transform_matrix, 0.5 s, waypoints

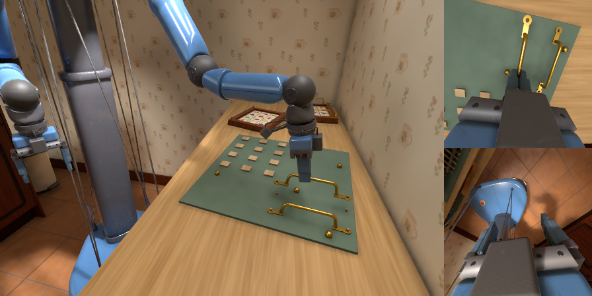R 160 -211 855, 0 0 -100, 0 -100 0, 94. L 662 309 882, 19 9 -98, 47 -88 1, 7. Base. Camera 945 -206 1233, -69 57 -44, 63 77 0
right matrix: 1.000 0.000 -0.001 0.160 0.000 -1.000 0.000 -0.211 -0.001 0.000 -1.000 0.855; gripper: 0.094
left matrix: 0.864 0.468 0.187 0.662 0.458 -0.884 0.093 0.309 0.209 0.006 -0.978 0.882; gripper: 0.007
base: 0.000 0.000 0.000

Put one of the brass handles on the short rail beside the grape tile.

right matrix: 1.000 0.000 0.000 0.159 0.000 -1.000 0.000 -0.210 0.000 0.000 -1.000 0.855
left matrix: 0.887 0.418 0.195 0.509 0.409 -0.909 0.084 0.440 0.212 0.005 -0.977 0.894; gripper: 0.000
